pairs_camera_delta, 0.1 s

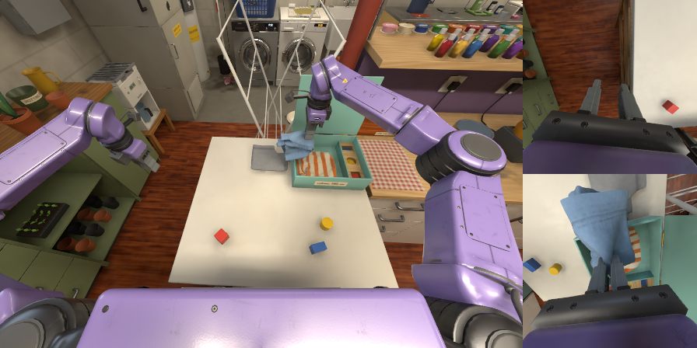R 172 -144 635, 0 57 82, 10 -82 57, 11. L -374 -29 581, 4 46 89, 95 26 -17, 33. Base. Head 0 55. Camera 651, 0 -57 -82

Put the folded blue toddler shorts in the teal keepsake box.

R: position x=+43 y=+13 z=-4 rotation rx=-0.3 ry=+0.1 rz=+0.1 grip=-5 | L: position x=+1 y=+0 z=+0 rotation rx=+0.0 ry=-0.1 rz=+0.0 | base forward=+0 left=+0 turn_left=+0.0 | head pan=+0.1 tilt=+0.0
